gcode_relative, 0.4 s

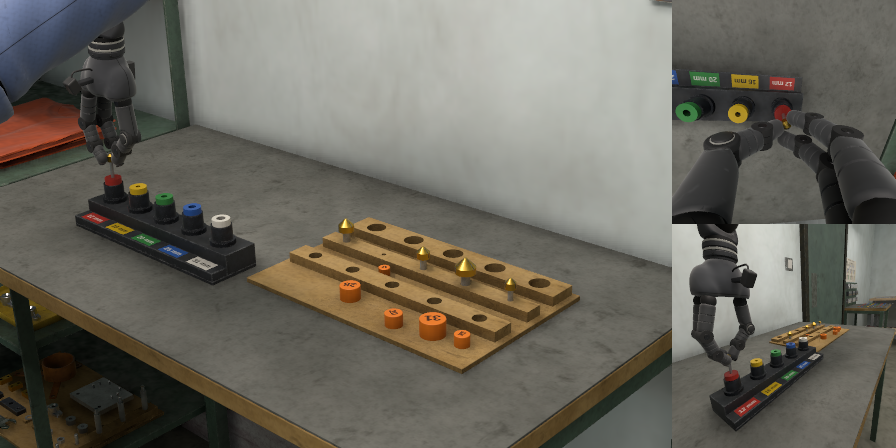R 600 214 126, -1 11 -99, -12 99 11, 0, tips 0 -12 175, 15 13 178, -15 2 175. Camera -223 -1445 751, 57 72 -39, 78 -63 -4

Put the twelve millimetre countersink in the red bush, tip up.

G91 G1 X0.6 Y0.1 Z-1.6
